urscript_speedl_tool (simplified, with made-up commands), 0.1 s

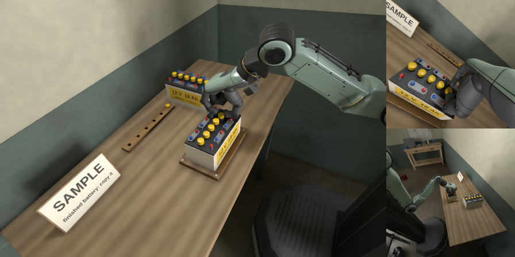R 45 434 495, 0 100 0, -84 0 54, 11, tips 22 33 128, 24 73 131, 8 53 78, -14 51 69. Base. Camera 539, -6 70 71, 100 9 0

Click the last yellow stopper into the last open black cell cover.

speedl(in_tool([0.005, 0.007, -0.071, 0.00, 0.00, 0.00]), a=5)
rq_move(224)
set_thumb([0.000, -0.013, -0.002])
set_index([-0.004, 0.023, 0.000])
set_middle([0.000, -0.004, 0.012])
set_ring([0.000, -0.007, 0.009])
set_base([0.000, 0.000, 0.00])
